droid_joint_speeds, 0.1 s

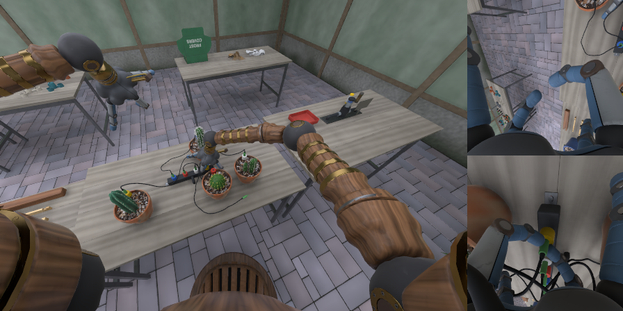R joints 1 77 -111 70 83 -51 -87, 694 200 59, 9 23 -97, -94 34 0, 9, tips 0 -15 161, 130 0 169, -3 14 161, -133 0 168. L joints 77 100 -79 121 71 -79 114, 700 449 518, 56 18 -81, -29 -87 -39, 25, tips 0 22 163, 144 0 159, 0 -23 163, -140 0 163. Torso joints 448. Base. Camera 114 8 887, 63 2 -77, 3 -100 0

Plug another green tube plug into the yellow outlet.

[-0.01, 0.00, 0.00, -0.01, 0.00, 0.00, 0.00, 0.86, 0.000, -0.023, 0.003, -0.003, 0.000, 0.010, 0.010, 0.014, 0.001, 0.000, 0.000, 0.000, 0.00, 0.00, 0.00, -0.01, 0.00, 0.00, -0.01, 0.87, 0.000, 0.000, 0.000, 0.000, 0.000, 0.000, 0.000, 0.000, 0.000, 0.000, 0.000, 0.000, 0.000, 0.000, 0.000, 0.00]
